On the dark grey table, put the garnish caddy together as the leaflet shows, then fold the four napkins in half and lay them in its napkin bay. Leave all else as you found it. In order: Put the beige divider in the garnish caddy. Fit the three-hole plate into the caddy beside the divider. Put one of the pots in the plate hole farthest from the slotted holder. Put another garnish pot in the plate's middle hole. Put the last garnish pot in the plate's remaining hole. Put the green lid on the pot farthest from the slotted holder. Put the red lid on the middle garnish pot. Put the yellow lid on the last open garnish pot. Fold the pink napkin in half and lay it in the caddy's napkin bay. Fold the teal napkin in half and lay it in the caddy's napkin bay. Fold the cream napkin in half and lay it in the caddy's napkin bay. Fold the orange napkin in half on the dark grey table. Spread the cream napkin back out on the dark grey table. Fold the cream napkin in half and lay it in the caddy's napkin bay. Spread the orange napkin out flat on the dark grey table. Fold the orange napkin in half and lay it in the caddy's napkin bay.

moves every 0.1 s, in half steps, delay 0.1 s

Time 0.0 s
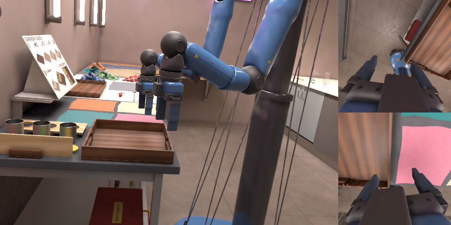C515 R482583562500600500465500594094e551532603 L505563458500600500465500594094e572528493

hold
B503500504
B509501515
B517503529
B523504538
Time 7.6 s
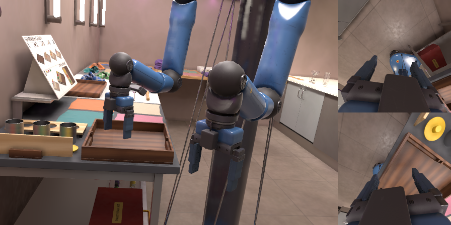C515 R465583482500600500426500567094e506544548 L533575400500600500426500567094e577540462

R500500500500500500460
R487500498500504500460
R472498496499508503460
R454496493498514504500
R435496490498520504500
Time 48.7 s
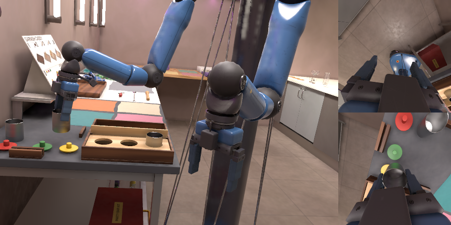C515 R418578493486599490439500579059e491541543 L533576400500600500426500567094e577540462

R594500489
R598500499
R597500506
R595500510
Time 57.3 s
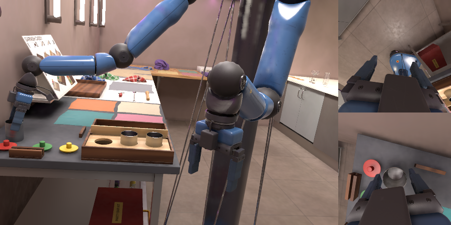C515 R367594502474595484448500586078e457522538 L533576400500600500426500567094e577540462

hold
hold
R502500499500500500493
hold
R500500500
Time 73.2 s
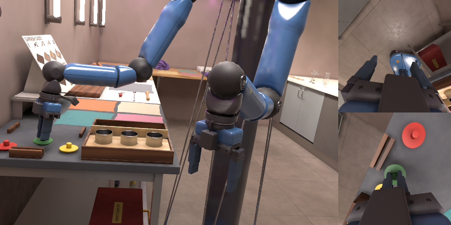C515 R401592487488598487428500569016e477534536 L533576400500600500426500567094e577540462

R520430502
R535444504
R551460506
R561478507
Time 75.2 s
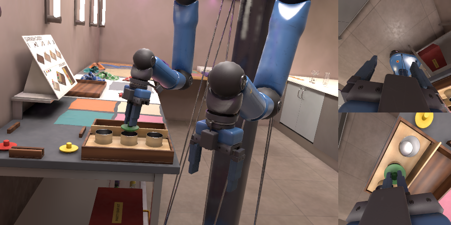C515 R479578495487598488428499570016e520544572 L533576400500600500426500567094e577540462

R587502508
R571506508
R551512506
R527512502
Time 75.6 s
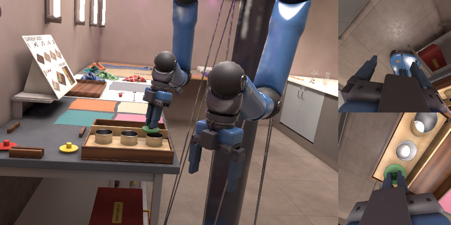C515 R495579497487598487428500569016e518542580 L533576400500600500426500567094e577540462

R509510499
hold
hold
hold
R502500499
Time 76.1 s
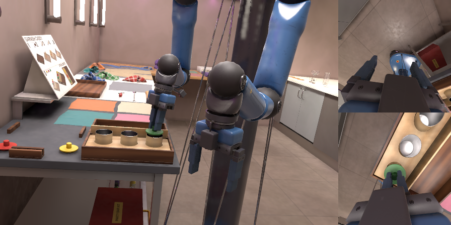C515 R496581497488598487428500569016e517542581 L533576400500600500426500567094e577540462

R502502499
R500504500
R501506502
R501506502
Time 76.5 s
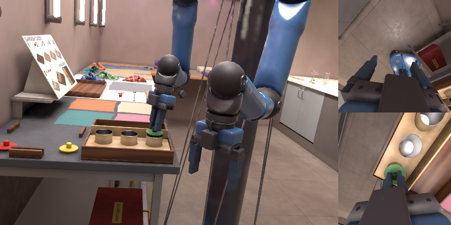C515 R496582497488598488428500569016e517542581 L533576400500600500426500567094e577540462

R500506500
R500506500
R500508500
R500506500
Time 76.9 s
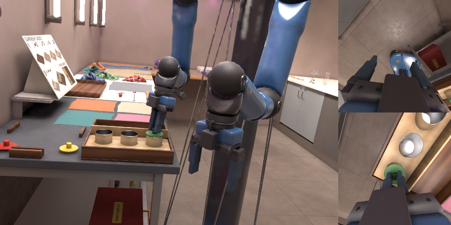C515 R496583497488598487428500569016e517542581 L533576400500600500426500567094e577540462

R500504500
R500506500
hold
R500500500
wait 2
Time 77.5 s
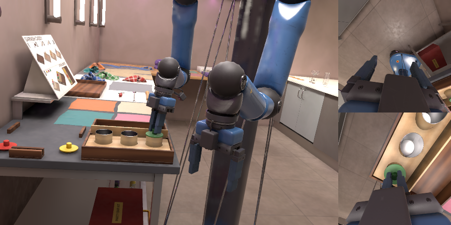C515 R496583497488598487428500569016e517542581 L533576400500600500426500567094e577540462

hold
hold
hold
R500500500500500500521
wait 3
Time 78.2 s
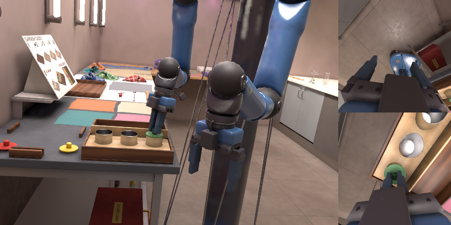C515 R496583497488598487428500569024e517542581 L533576400500600500426500567094e577540462

hold
hold
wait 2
R500484500
R496470500
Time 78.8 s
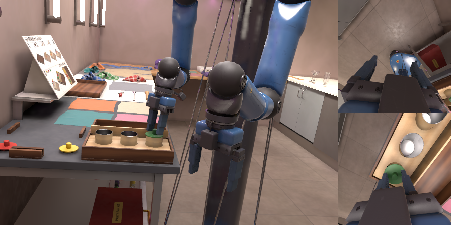C515 R496583497488598487428500569037e517542581 L533576400500600500426500567094e577540462

R475466497498502501500
R449470494499504503500
R425484489498506504500
R410496487496508505500
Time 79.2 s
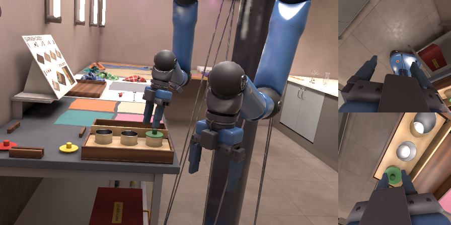C515 R488576496486598487429500571037e519543575 L533575400500600500426500567094e577540462

R404502488495508508500
R401504488495508508500
R401502488495508508500
R401502488495508508500
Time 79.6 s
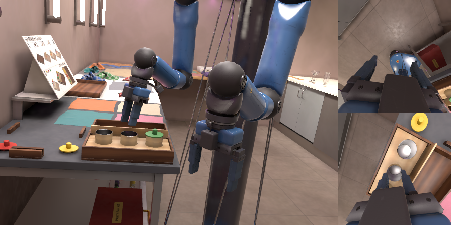C515 R467577493482597484434500575037e518544565 L533576400500600500426500567094e577540462

R403502487497508507500
R403502487497508507500
R401502488495508508500
R401502488495508508500
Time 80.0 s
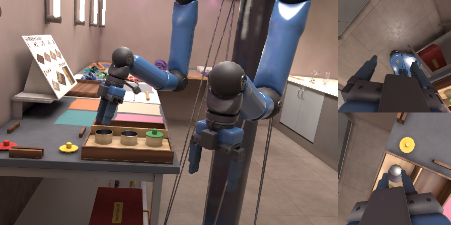C515 R445577491477596482438500579037e510545555 L533576400500600500426500567094e577540462

R403502487495508508500
R403502487495508508500
R403502487495508508500
R403502487495508508500
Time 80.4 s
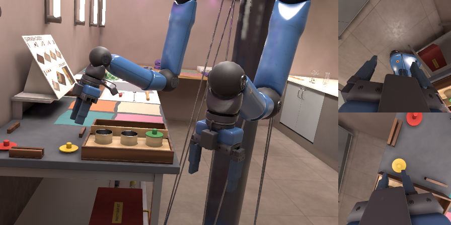C515 R423578488471594480443500582037e499543547 L533576400500600500426500567094e577540462

R403506487495508508500
R403510487495508508500
R406518487
R408528488
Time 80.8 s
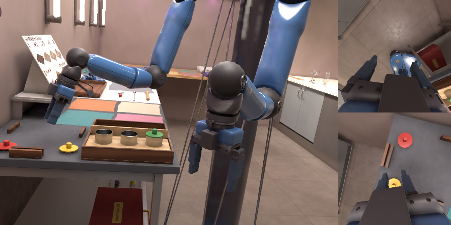C515 R401580485466592479448500585037e485539540 L533576400500600500426500567094e577540462

R411536489
R414540489
R420542488
R425546489
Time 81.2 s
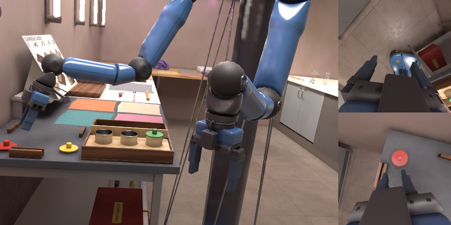C515 R381588483466592479448500585037e469530534 L533576400500600500426500567094e577540462

R449548494
R476544496
R493534497
R499520498
